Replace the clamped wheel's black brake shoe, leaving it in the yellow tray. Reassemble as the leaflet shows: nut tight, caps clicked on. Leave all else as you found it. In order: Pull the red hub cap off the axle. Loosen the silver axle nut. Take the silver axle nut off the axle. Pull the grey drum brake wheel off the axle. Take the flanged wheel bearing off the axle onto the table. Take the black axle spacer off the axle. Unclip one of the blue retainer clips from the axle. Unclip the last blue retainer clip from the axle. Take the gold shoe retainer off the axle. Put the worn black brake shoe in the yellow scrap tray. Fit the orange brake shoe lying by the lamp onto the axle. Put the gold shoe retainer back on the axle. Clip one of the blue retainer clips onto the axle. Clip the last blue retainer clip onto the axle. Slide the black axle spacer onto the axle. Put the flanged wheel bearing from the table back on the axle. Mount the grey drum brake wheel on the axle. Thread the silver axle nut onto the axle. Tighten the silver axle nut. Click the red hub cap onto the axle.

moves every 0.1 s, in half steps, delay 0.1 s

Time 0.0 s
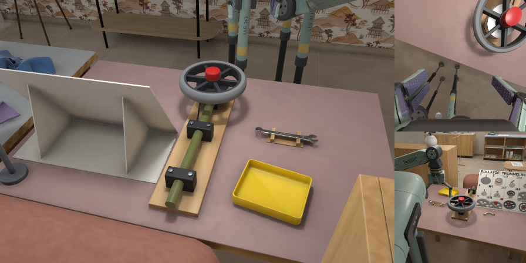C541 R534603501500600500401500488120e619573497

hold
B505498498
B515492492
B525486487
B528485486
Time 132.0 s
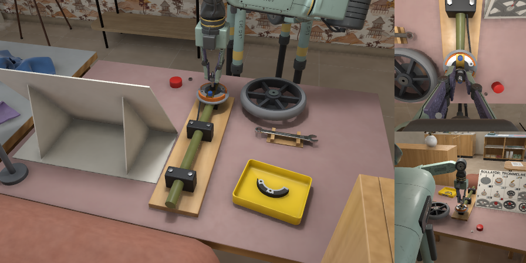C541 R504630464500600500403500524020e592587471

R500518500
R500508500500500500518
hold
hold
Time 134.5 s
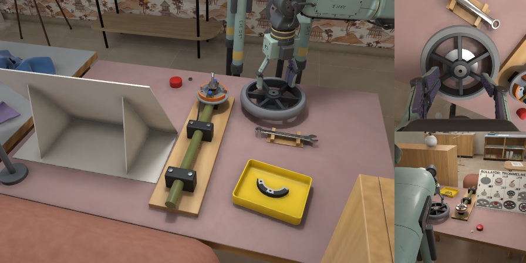C541 R551639466499600500404499473084e635595493

R507502500
hold
R500500500
hold
R500504500500498500500
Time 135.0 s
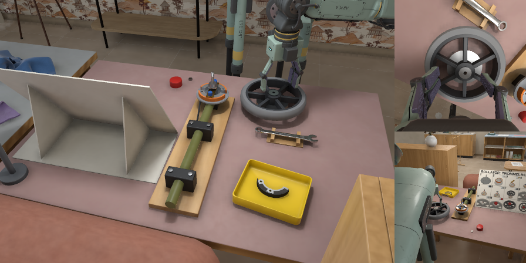C541 R553639466500600500404500472084e637596495

R500522500
R500538500
R500542500
R500532500500500500460
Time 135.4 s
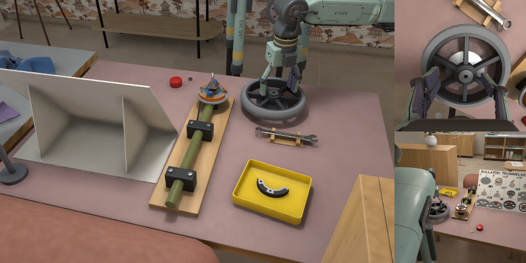C541 R553645466500600500404500471084e637598495

R500518500500500500460
R500508500500500500460
R500502500500500500460
R500502500500500500490
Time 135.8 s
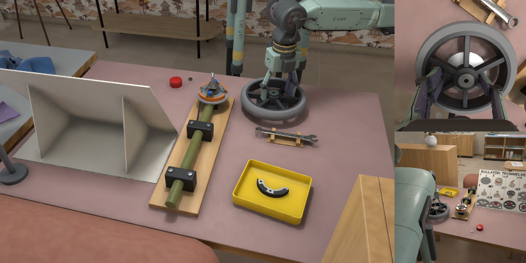C541 R553648466500600500404500471074e638600495

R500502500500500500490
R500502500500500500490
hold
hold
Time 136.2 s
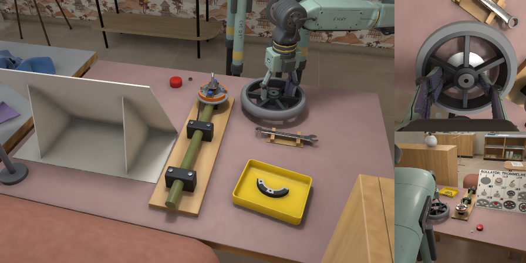C541 R553648466500600500404500471073e638600495

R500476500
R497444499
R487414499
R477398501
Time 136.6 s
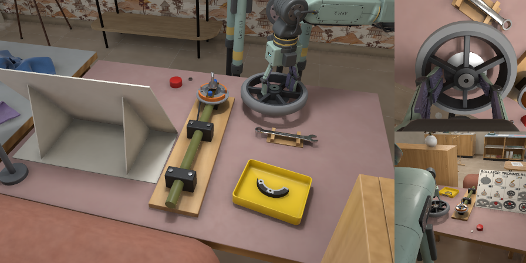C541 R552638466500600501404500471073e636595494

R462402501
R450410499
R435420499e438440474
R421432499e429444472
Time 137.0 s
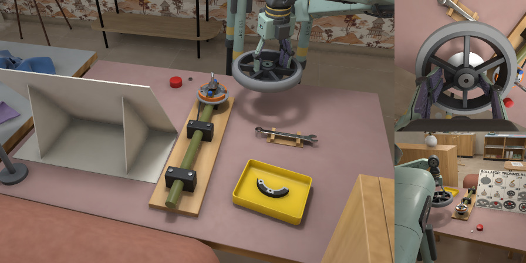C541 R542619466500600501404501471073e625583489

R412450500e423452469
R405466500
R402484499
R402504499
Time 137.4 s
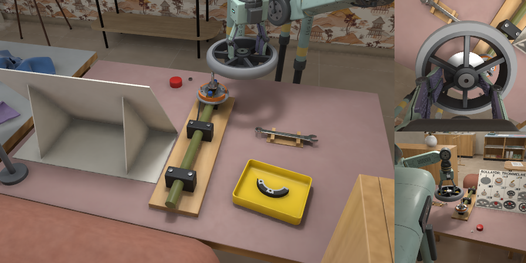C541 R524612466501600501404501471073e612575484

R413528499
R431546500e443536460
R461548499e470550465
R484544501e491538479
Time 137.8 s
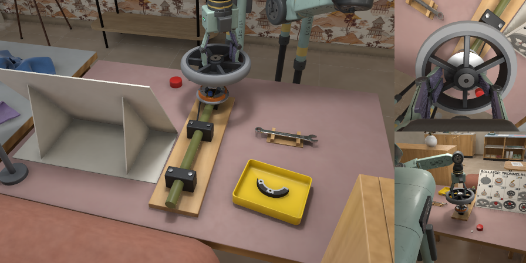C541 R507620465501600500404501471073e594579475

R498522501e504512495
hold
hold
hold
R502508499
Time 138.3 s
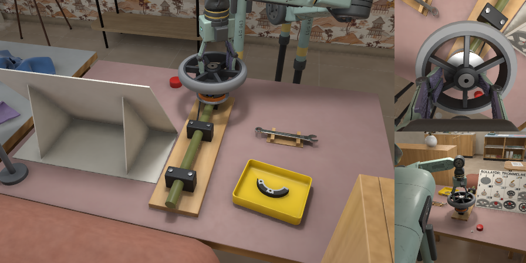C541 R507624466500600500404500471073e595581474

R502520499
R501524502
R501516502
R500508500
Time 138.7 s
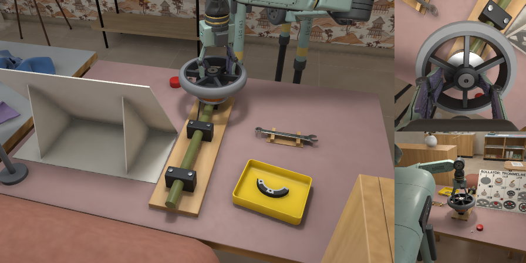C541 R507628465500600500404500471073e595583473

R500504500
hold
R500498500
R500498500
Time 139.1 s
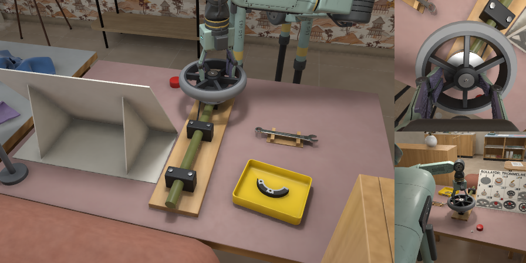C541 R507630466500600500404500471073e595584473

R500500500
hold
hold
hold
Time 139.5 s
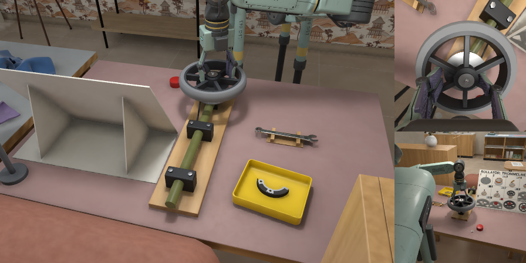C541 R507630465500600500404500471073e595584473

R501502502
R501506502
R500504500
hold
hold
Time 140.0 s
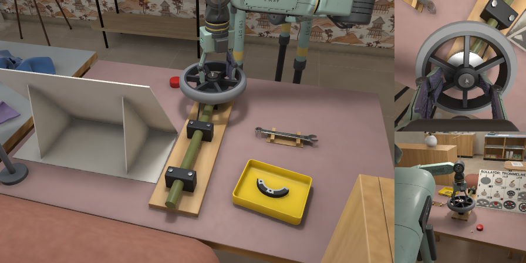C541 R507631466500600500404500471073e596584473

R500500500498500501511
hold
R500500500500500500500
hold
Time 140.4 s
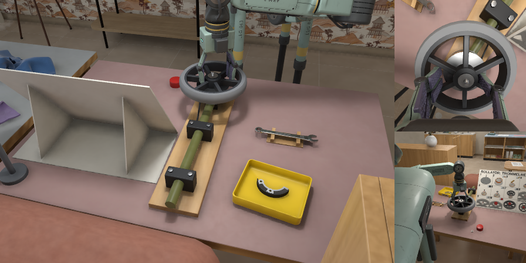C541 R507632465500600500404500471085e596584473

hold
hold
R500488500
R500466500500498500500
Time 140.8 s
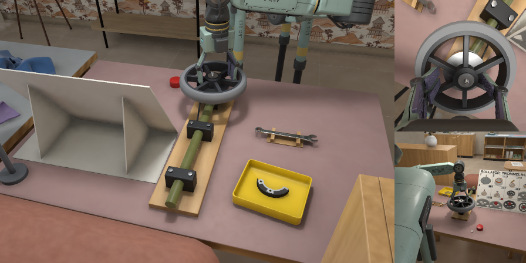C541 R507631466500600500404500471084e596584473

R493450512500484500500
R485446531500466500500
R473454553500450500460e472464508
R462474574500440500460e461482499
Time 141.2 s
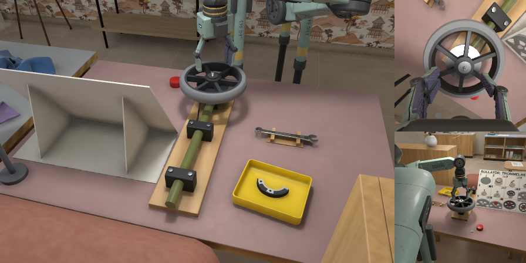C541 R505621470500600500411500455084e594578475

R455494586500434500460e451498491
R455510589502434499460e446506487
R455524589502432499460e443510485
R457540585500432500464e441520483
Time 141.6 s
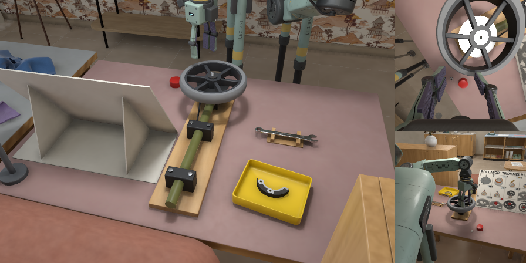C541 R495621488500600500442500419056e584577474

R462556574501434502500e445532481
R467572567501432502500e449534483
R473582551501432502500e460524490
R482590538501432502500e467540486
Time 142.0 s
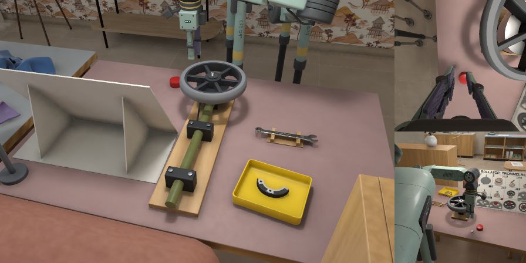C541 R487636505500600499493500400024e570582470

R491584523501440502500e479542485
R495570510501454502500e489530490
R497544502500474500500
R500526500500490500500
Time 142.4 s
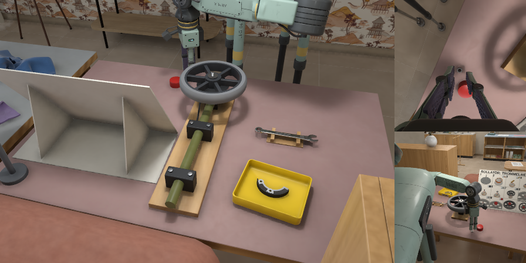C541 R485651508500600500527500404025e566589468

R500512500
R500504500
R500500500
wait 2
R500512500
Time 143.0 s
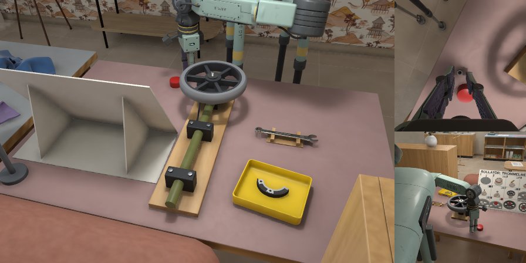C541 R485652508500600500528500404025e566589468

R500524500
R500524500
R500518500
R500510500
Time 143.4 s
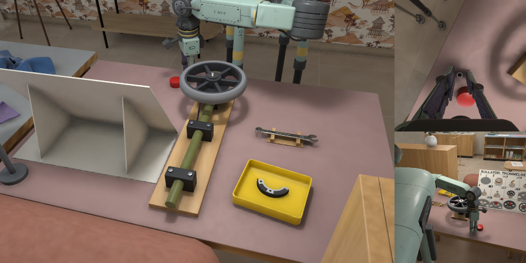C541 R485656508500600500528500404024e566591467

hold
hold
R500500500500500500476
hold
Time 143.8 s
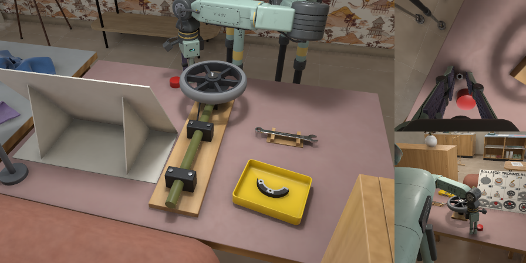C541 R485657508500600500528500404024e566591467

hold
hold
hold
hold
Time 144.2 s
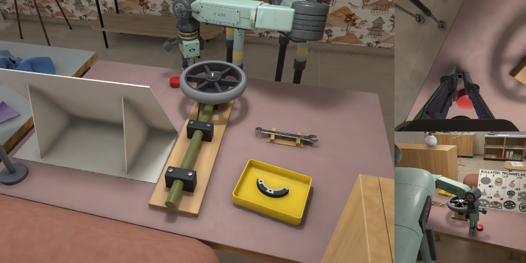C541 R485657508500600500528500404013e566591467

hold
hold
hold
hold
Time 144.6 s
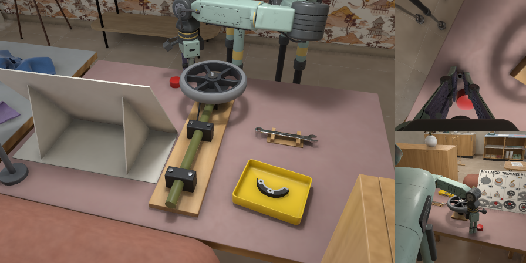C541 R485657508500600500528500404012e566591467

R502470499500484500500
R504438495500466500500
R506412487500450500500e517472508
R510402475500438500500e523480506
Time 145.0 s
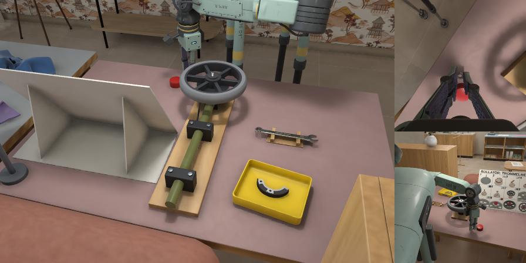C541 R486649507500600500543500410012e567587468

R517406460502434499500e534468512
R523412447502432499500e544454519
R529420434500432500500e549458521
R534430423499432498500e544486510
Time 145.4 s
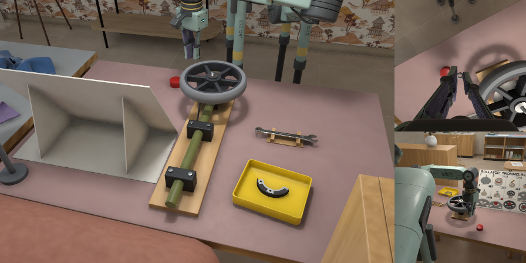C541 R491627496499600500584501446012e577579472

R537446414499432498500e544498505
R539460406500432500500e547492510
R542478404499432498500e548486515
R542492406499434498500
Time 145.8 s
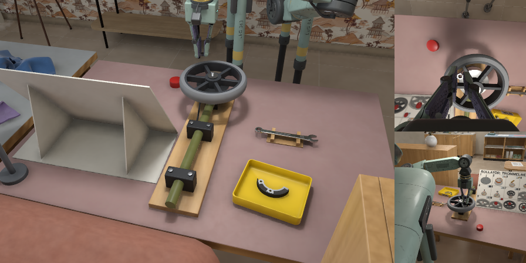C541 R498618479499600500599501486012e585578473

R532510424499448498500
R522520450500464500500
R511520474498476501500
R503516491498486501500
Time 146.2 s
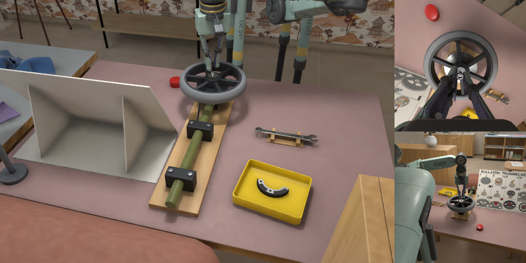C541 R504620465500600501598500522012e592577475

hold
R500502500
hold
hold
R499506498
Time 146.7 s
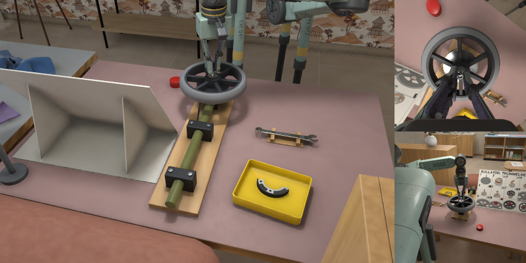C541 R504622465500600500597500526012e593577475

R499514498
R500516500
R500514500
R500508500
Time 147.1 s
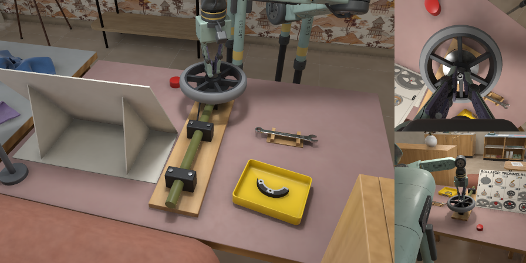C541 R504624465500600500597500525012e593578475

hold
hold
R499504498500546500500
R499504498500592500500
R499504498500610500500
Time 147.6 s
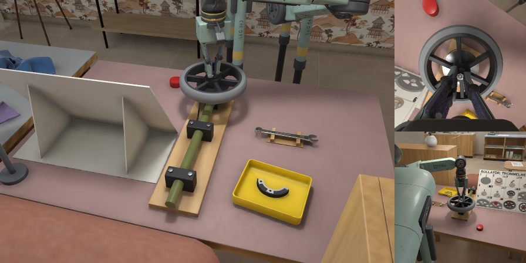C541 R504624465500600500599500513012e593580474

R497504499500610500500e490546480
R498504501500614500500e492528488
R498504501500614500500e497510495
R498504501500612500500e500498500
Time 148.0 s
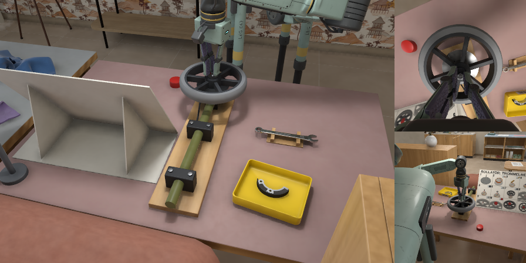C541 R504624465500600500570500429012e591587470

R498504501500614500500e500500500
R498504501500616500500e499506498
R498504501500614500500e500502500
R498504501500614500500e502504499
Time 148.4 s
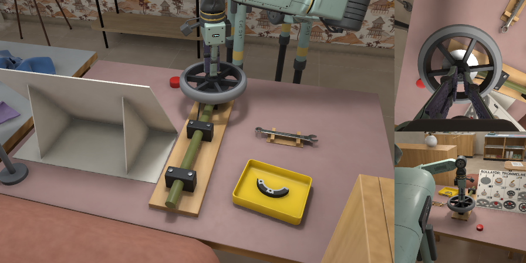C541 R504624465500600500495500400012e591587470

R498504501500612500500e503498501
R499504503500612500500
R499504503500614500500e503500501
R499504503500616500500e502504499
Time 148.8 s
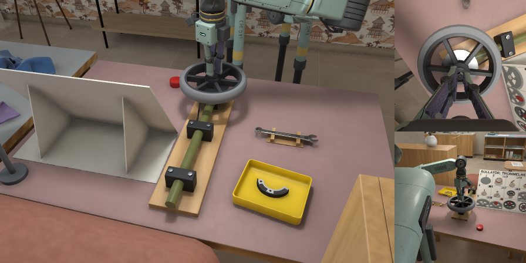C541 R504625465500600500424500435012e591587470

R501504502500612500500e504496502
R501504502500612500500e500502500
R501504502500616500500e504496502
R501504502502612499500e502504499
